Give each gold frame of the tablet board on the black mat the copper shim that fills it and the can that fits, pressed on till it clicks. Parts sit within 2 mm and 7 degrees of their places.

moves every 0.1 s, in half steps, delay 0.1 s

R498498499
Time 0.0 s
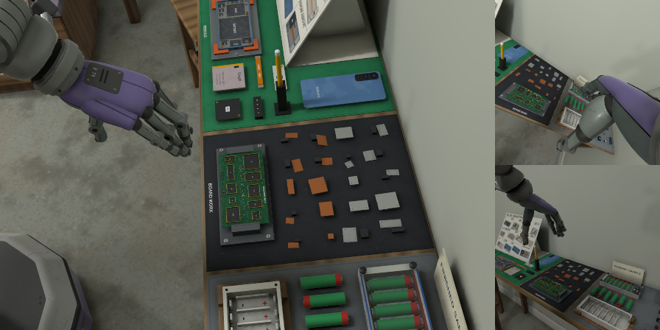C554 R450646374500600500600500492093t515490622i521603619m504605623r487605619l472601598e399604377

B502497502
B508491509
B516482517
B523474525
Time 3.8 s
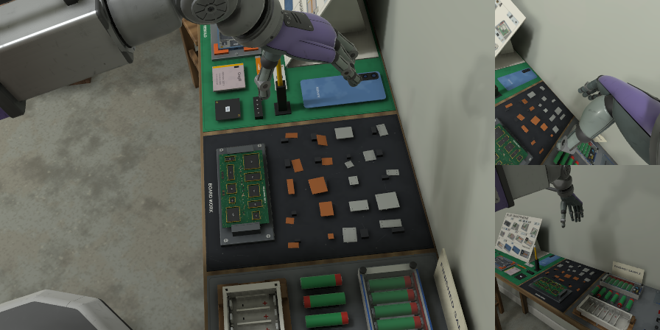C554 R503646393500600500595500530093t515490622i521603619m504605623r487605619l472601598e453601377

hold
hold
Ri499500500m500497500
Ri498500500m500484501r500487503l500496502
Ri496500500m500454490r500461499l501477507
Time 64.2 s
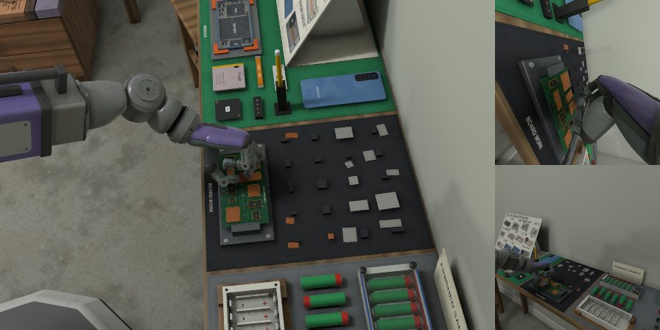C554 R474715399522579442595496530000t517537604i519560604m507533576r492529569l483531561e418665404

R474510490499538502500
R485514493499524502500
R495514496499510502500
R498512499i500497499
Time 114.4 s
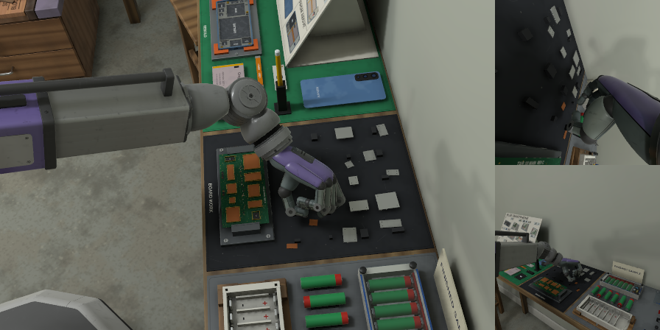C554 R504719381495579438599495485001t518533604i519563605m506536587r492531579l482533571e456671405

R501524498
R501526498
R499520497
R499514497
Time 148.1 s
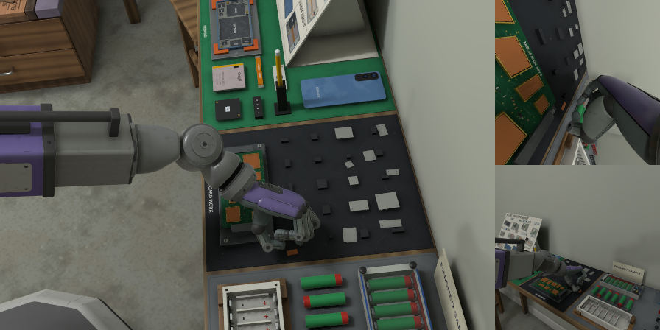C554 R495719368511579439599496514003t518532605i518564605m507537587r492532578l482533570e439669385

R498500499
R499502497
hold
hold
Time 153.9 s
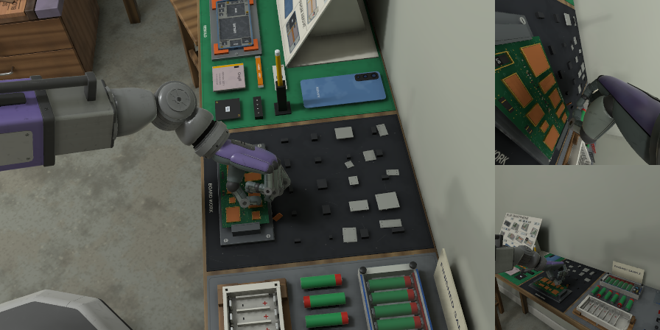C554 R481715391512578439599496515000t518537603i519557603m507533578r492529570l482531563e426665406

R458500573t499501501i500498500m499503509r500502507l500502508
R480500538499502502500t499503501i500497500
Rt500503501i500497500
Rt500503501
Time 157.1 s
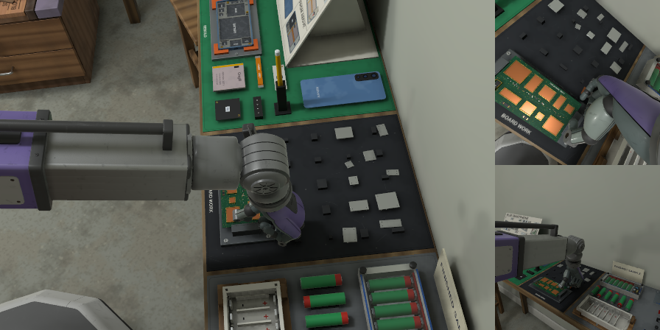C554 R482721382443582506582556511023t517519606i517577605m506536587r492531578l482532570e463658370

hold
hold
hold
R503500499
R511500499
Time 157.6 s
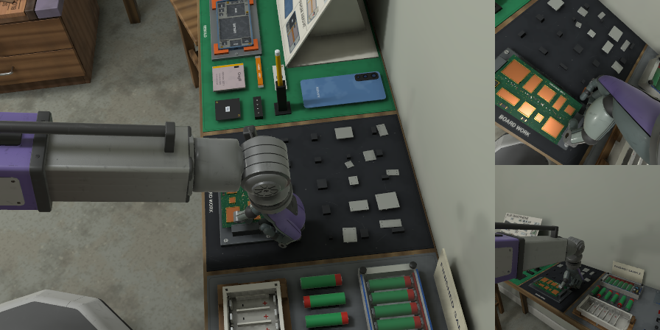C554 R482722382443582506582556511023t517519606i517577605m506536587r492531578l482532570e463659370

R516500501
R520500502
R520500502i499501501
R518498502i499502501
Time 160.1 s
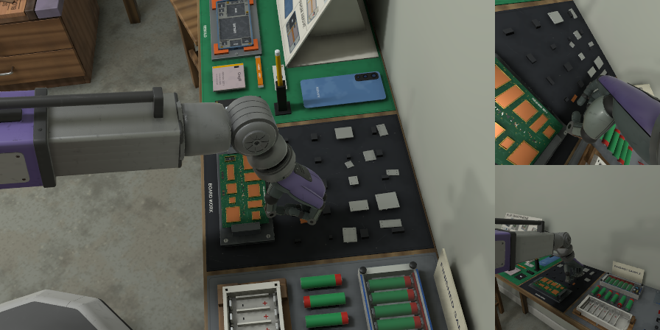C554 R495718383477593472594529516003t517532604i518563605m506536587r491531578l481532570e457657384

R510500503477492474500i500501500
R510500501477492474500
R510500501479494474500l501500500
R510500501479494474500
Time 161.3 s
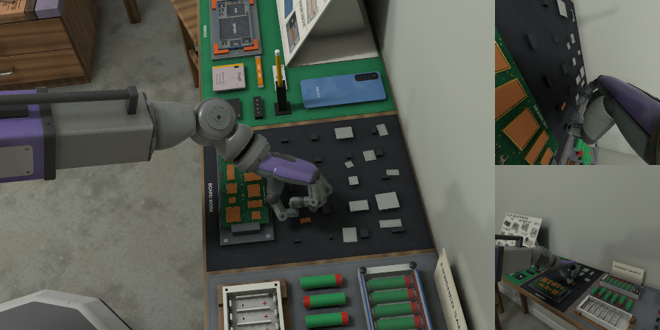C554 R501719383516579441598496521004t517531604i518564605m506536587r491531578l482532570e444669396

hold
R498510499500508500500
R500522500498514499500
R502526501498510499500
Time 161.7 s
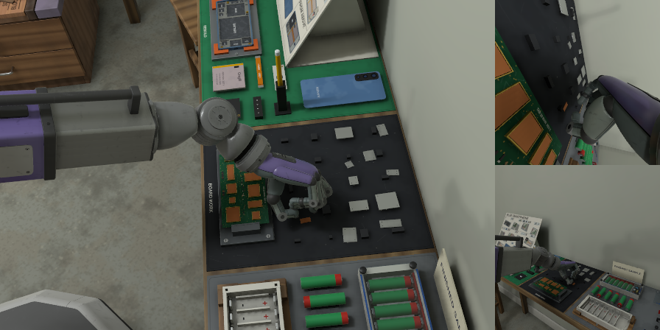C554 R501721383513579440599496516004t517531604i518564605m506536587r491531578l482532570e445672398

R500524500500504500500
R499516497
R499510497
hold
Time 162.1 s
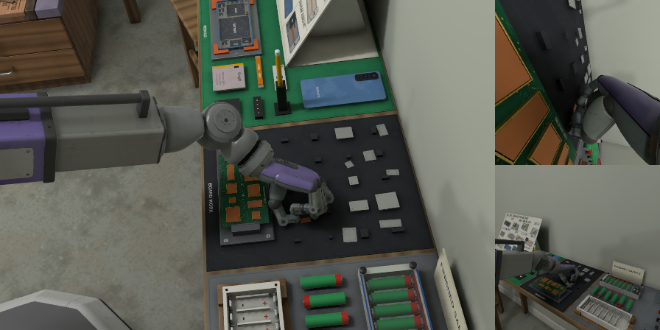C554 R501725383512578439599496515004t517532604i518564605m506536587r491531578l482532570e446675398

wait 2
Rt501503501i501497500
Rt501505500i501495499
hold
Ri500495499
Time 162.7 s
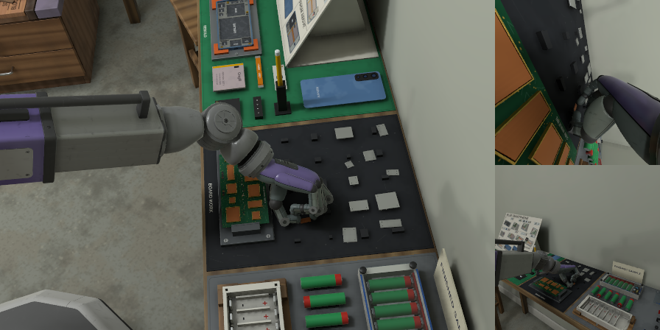C554 R501725383512579439599496515000t517535604i519562605m506536587r491531578l482532570e446675398

Ri500495499
hold
Rt500499500i500498499m500500499r500500499
Rt501500499i501497498m500499496r500499496l501500497
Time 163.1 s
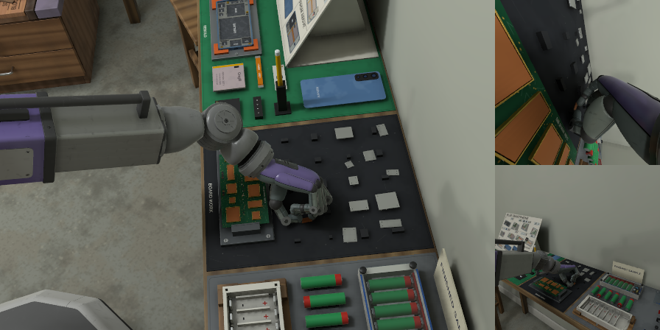C554 R501725383512579439599496515000t517536604i518560605m506536587r491531578l482532570e446675398

Rm500498496l502499496
Rt501502499i501496498m500498496r500499496
R498500499m500498496r500499496l501499496
Rm500498496r500499496
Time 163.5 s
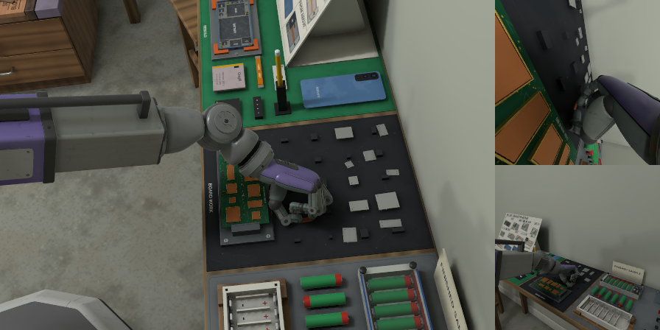C554 R501725383512579439599496515000t518535603i519560604m506534582r492530575l483531566e446675398

Rt500502499m500499496r500499496l501500497
Rr500499496l501500498
hold
Rm500500498r500500497
hold
R498496499
R498494499
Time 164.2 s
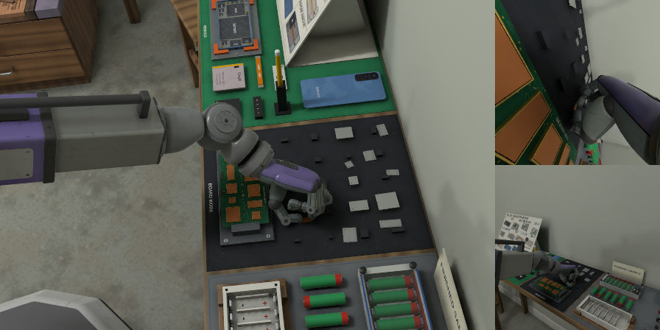C554 R501725383512579439599496515000t517536603i519560604m506533576r492529570l483530562e446675398

R499488497t500501499r500501498
R499482497m500500501
R499476497r500500499l500501502
R500472500i500497499m500501501r499500500
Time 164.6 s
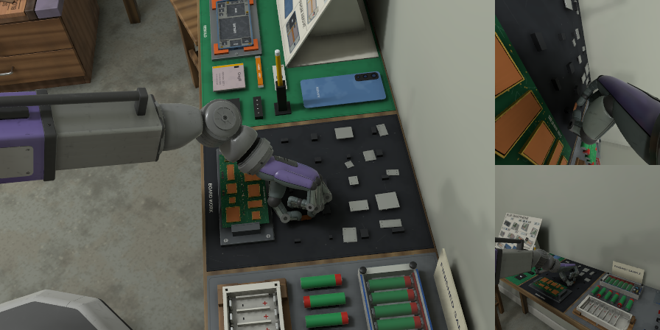C554 R501723383512579439599496515000t518536604i519560604m506533577r492530569l483531561e446673398

R501476498m500501501
hold
R499496497
hold
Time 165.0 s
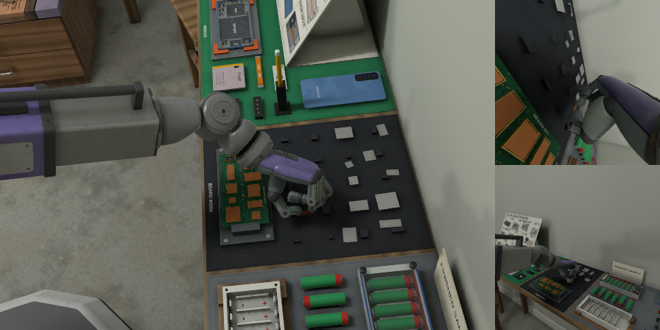C554 R501719383512579439599496515000t518536603i519560605m506534578r492530570l482531563e446670398

hold
R491486508
R480474517500502500500
R460476536
R443486554500504500500
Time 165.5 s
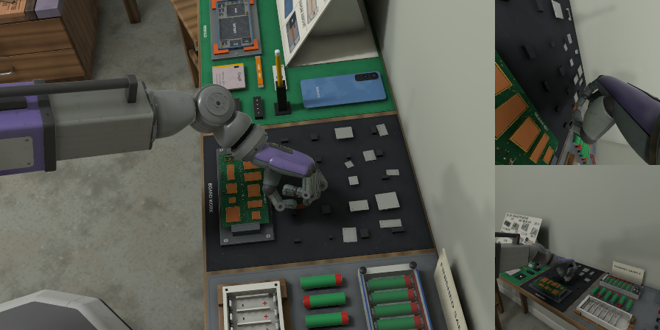C554 R497716387512579439599496514000t518536603i519560605m506534578r492530570l482531563e442667402

R435494561
R435498561
R435498561502502501500
R435500561501504503500
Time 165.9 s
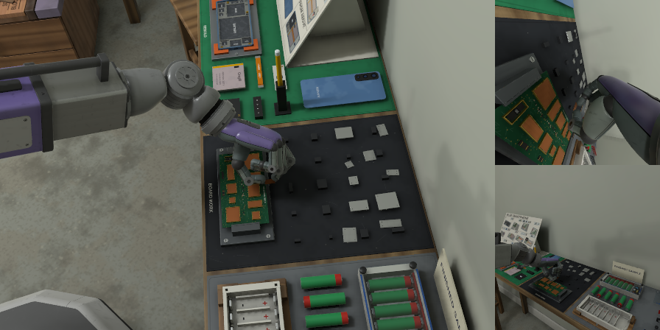C554 R483715400511579439599495512000t518536603i519560605m506534578r492530570l482531563e430666413

R433502561499504502500i501496498
R436504557499504502500t500502499i501495497
R450506547m500500499r500500498l501500500
R465510533502502501500r500500497
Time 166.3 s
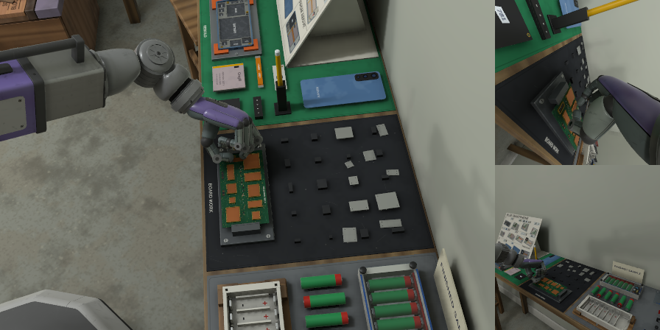C554 R470716413509578438599496510000t518536604i519560604m506534577r492530570l482531562e419666423

R483512515502502501500m500500498l501500499
R495512503
R501510498i501496498
R501506498m500500501r500500499l501500501
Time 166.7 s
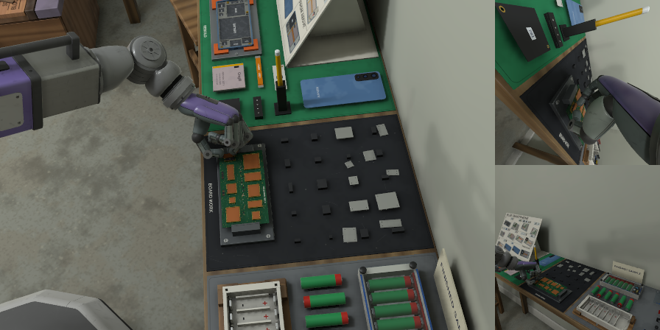C554 R468718415509579439600496509000t518535604i519560604m506534576r492530569l483531561e418668425

Rm500500502r499500500l501500502
R499500497
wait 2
Rt499501499i500497499r501500500
Rt500501500i500499500r500500499l500500501
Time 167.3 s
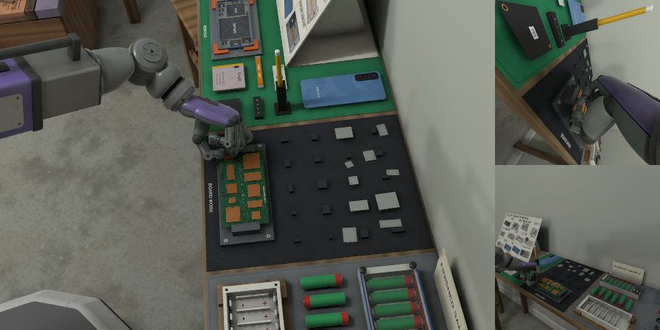C554 R468719415508579439600496509000t518535604i519560604m507534577r491530570l483531562e418669425

Rt500499500i500501500r500500499l500500499
Rr499500500l500500499
Rt500498500
Ri500502500m500501503r500501503l500500504
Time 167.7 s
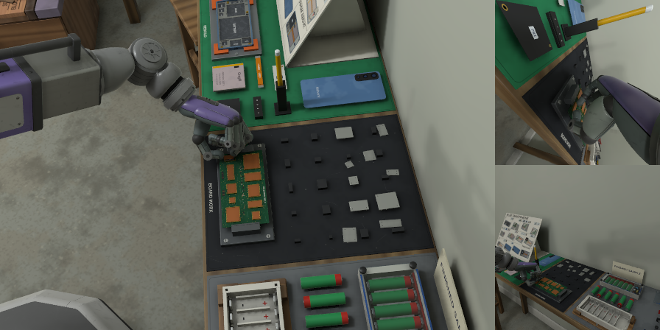C554 R468719415508579439600496509000t517534604i519561604m507534577r491530570l482531561e418669425

R501498498502500501500m500501505l500501506
R501494498508502507500m500502507r500501503l500501506
R499490497517504514500m500501505r500501503l500501505
R493492502524504518500m500501503r500501503
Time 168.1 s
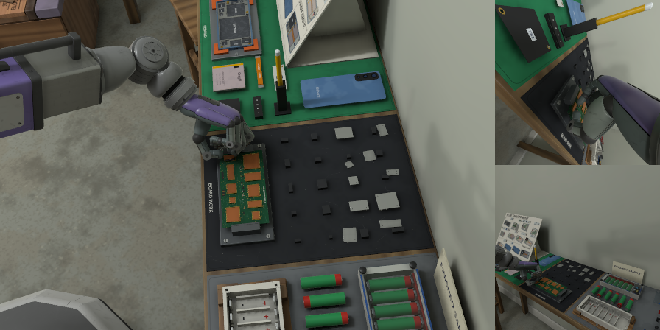C554 R467718415504583444600501507001t517533604i519563605m507535584r491531575l482531568e419666423

R485496508526504519500m500501502
R489502507517502512500r500500502l501501502
R496504501
R499504496m500500501
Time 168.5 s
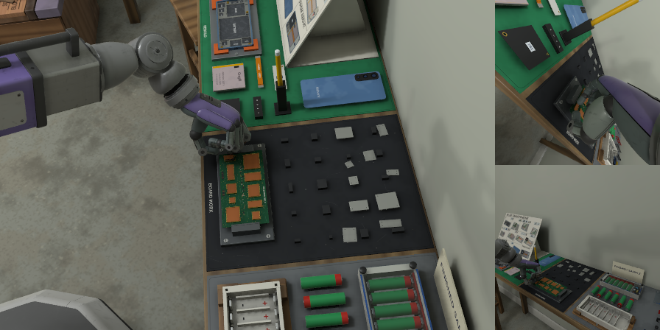C554 R465719417495589454599509506001t517533604i519563604m507536586r492532578l482532570e421662421

R500500494
R500500492
R499498491
R494494494
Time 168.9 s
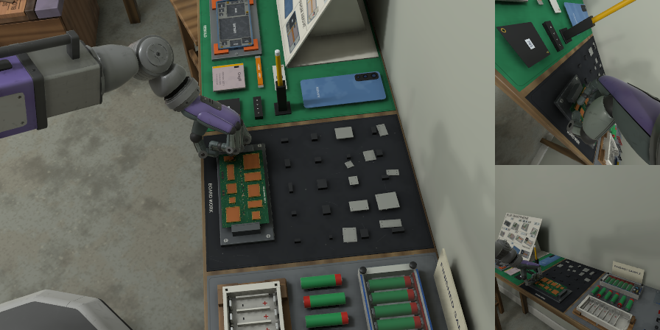C554 R465719416495589454599509506001t517533604i519563604m507536587r492531578l482532570e421662420

R489492496i499500500
R482494492
R476496488
R486502491
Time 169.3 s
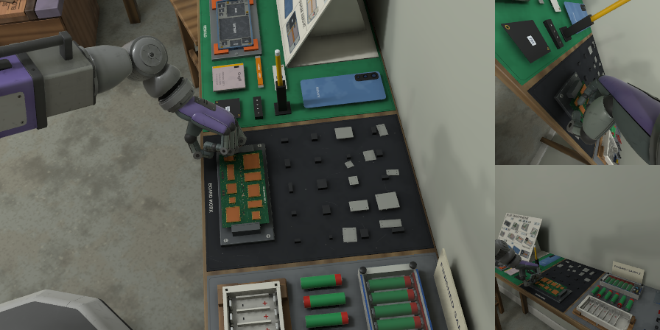C554 R462718414495589454599509506001t517533604i518563604m507536587r492531578l482532570e417661418

R499506496
R507504498
R506500500
R506498500
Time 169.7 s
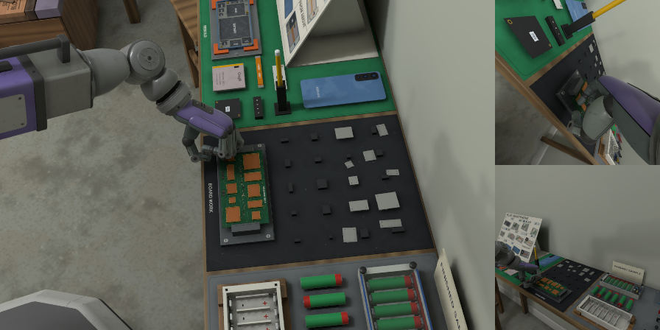C554 R462719414495589454599509506001t517533604i518563604m507536587r492531578l482532570e418662418

R506498500
R504498499
hold
hold
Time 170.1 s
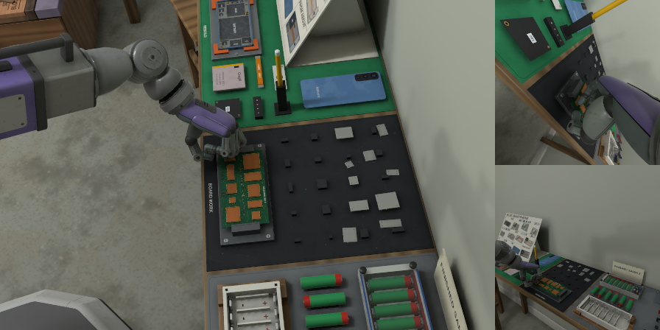C554 R463719414495589454599509506001t517533604i518563604m507536587r492531578l482532570e419662418

R501492498t500499500i500501500
R503486499
R512482495499502497500t500499500
R526484491495502496500
R555488486493500496500
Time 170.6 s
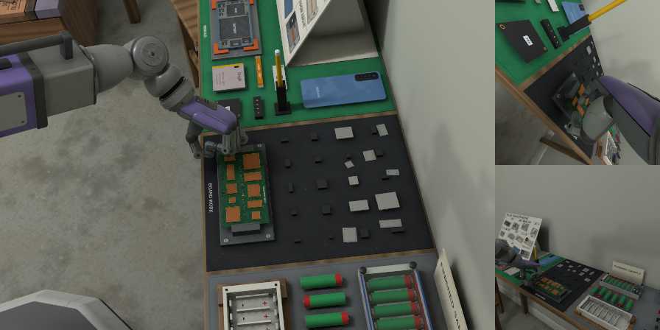C554 R465716414496588453600508506002t518532604i518563604m507536587r492531578l482532570e421660419

R582492480494500494500
R595496477494502494500
R598498476492502493500
R598498476492500493500
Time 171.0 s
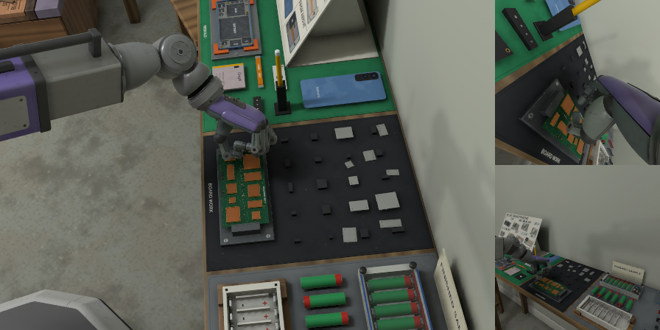C554 R480715411498586450600505505002t518532604i518563604m507536587r492532578l482532570e433661419

R596500475494500494500
R597500478492500491500
R595498477492502491500
R596500475492502491500
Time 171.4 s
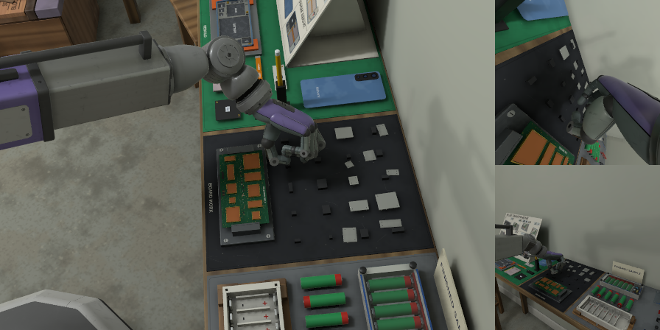C554 R501715406501583445600501504003t518532604i518563604m507536587r492532578l482532570e451664418

R593502477492500493500
R575506482492500493500
R550508488494500494500
R525508493495500494500
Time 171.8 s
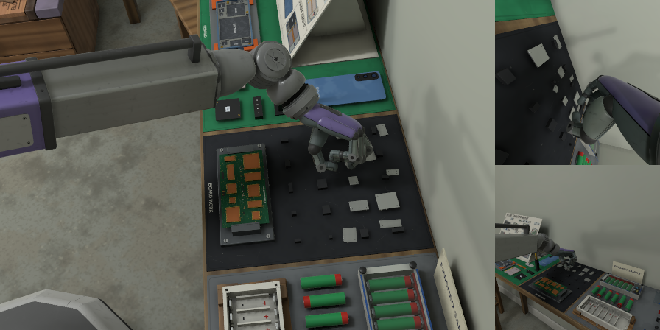C554 R520716402504580440600497502003t518532604i518563604m507536587r492532578l482532570e468668418

R508504496
R499502497
hold
hold
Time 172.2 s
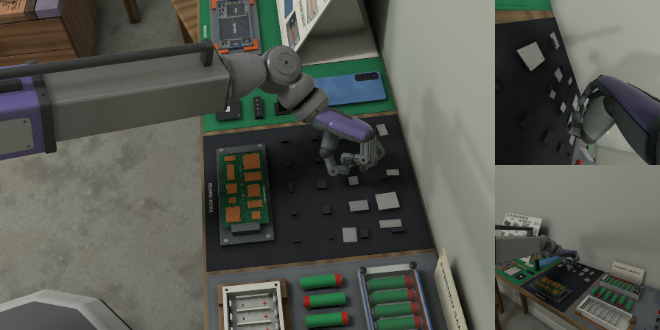C554 R523717401506578438600495502003t518532604i518563604m507536587r492532578l482532570e471670418

hold
R498510499
R498520499
R499524497
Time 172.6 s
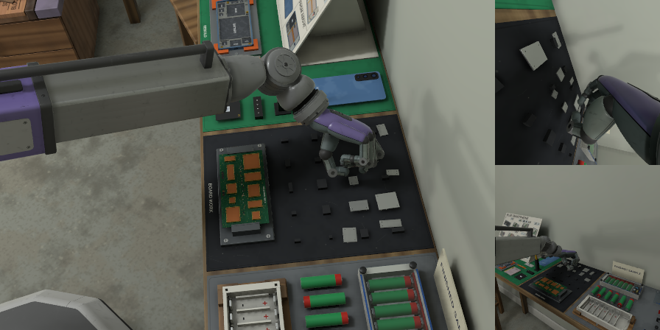C554 R523719401506578438600495502003t518532604i518563604m507536587r492532578l482532570e471671418

R499520497
R498514499
R498510499
hold
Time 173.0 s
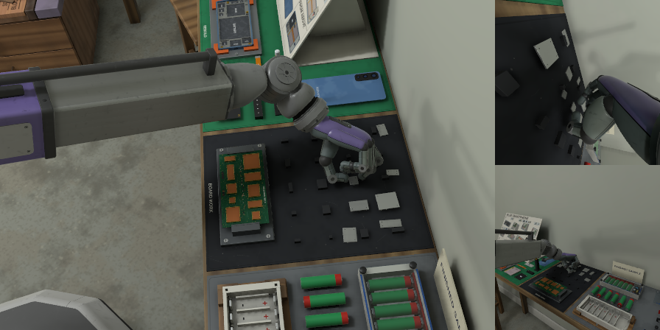C554 R523724401506578438600495503003t518532604i518563604m507536587r492532578l482532570e471676419

R499500497
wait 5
R499496497
hold
hold
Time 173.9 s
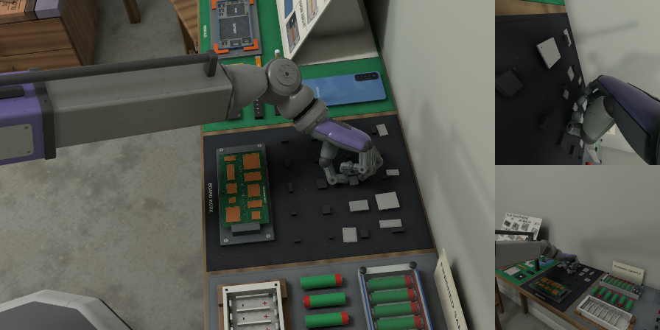C554 R523724401506578438600495503003t518532604i518563604m507536587r492532578l482532570e471676418

hold
Rt500504500i500497500
Rt500505500i501496500
Ri501496499
Ri501495499
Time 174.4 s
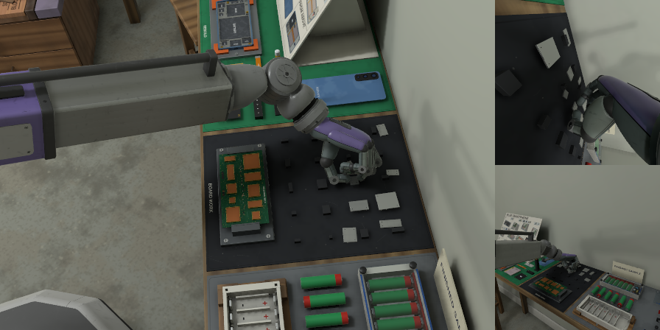C554 R523724401506578438600495503000t518536604i519560604m507536587r492532578l482532570e471676418

Rt500501500i500495499
Rt500499499i500498499m500500499r500500499
Rt500501498i500498498m500499496r500499496l501499497
Rm500498496l501499496
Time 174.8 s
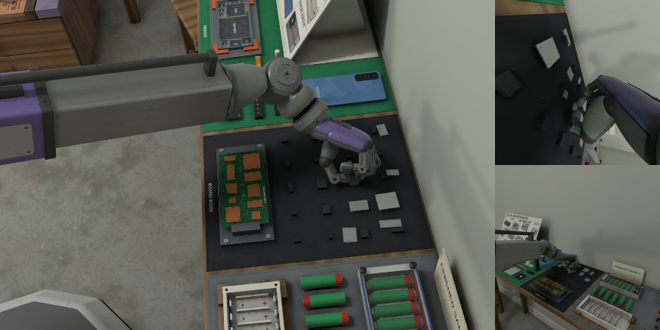C554 R523724401506578438600495503000t517535604i519558604m507536585r492531577l482532569e471676418

Rt501504498i501496498m500498496r500499496
R499496497m500498496r500499496l501499496
R499494497m500498496r500499496
R498490499m500499496r500499496l501500497
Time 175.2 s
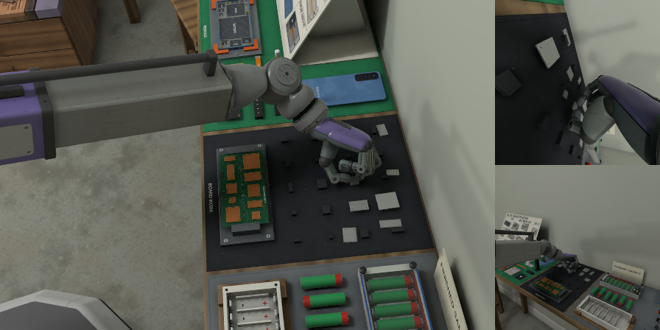C554 R523723401506578438600495503000t518536604i519559604m507533580r492530572l483530564e471675418

R496480499t500503498r500499496
R493466496
R478460489m500500498r500500497l501500499
R458464481
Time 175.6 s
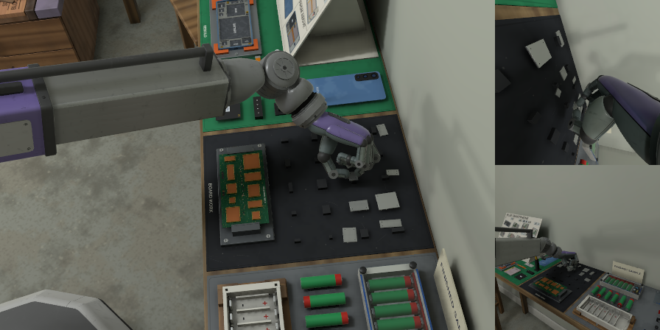C554 R522719401506578438600495503000t518536604i519559604m507533578r492529570l483531562e470672418

R435476473
R417488465
R404496459500502500500
R402498459
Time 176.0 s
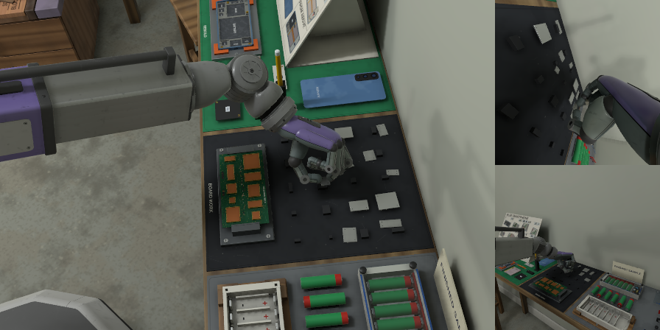C554 R508715394506578438600494503000t518536604i519559604m507533576r492529569l483530561e457667413

R400498458
R402500459
R415504465
R435506473
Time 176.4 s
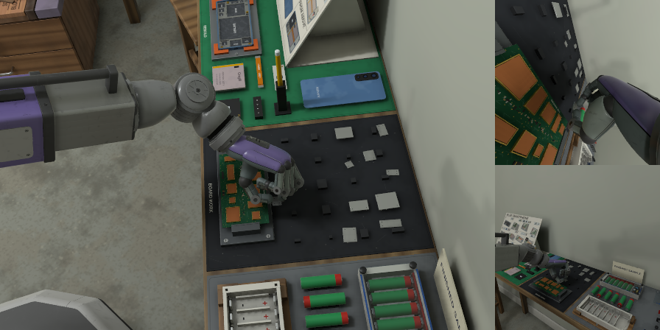C554 R487715386506579438600494502000t518536604i519559604m507533576r492529569l483530561e437666404

R461508484
R483512493
R496512499
R500508500
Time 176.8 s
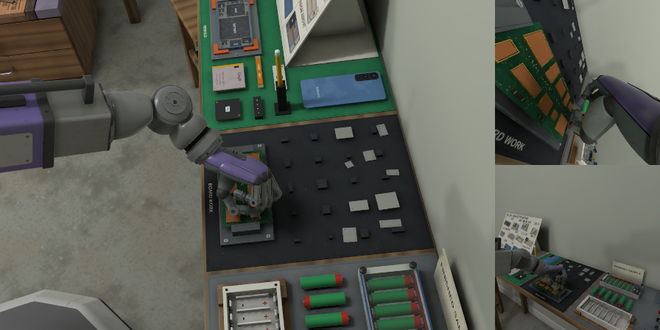C554 R480717383506578438600494502000t518536604i519559604m507533576r492529569l483530561e428668401

R501504498
hold
hold
hold
R500500500t499501499i500498499
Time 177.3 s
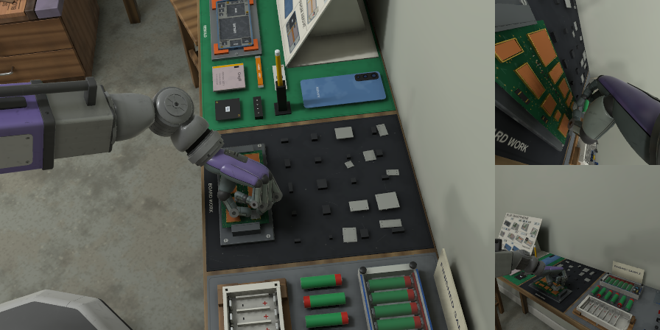C554 R480718383505578438600494502000t518536604i519559604m507533576r492529569l483530561e428669401

R501502498502500501500t501500500i500500501r500500501
R501496496510500507500t500499500i500501500r500499500
R499488496517500518500r500500499
R490488497522502524500t500497500i500503500m500501502r500500501l500500502
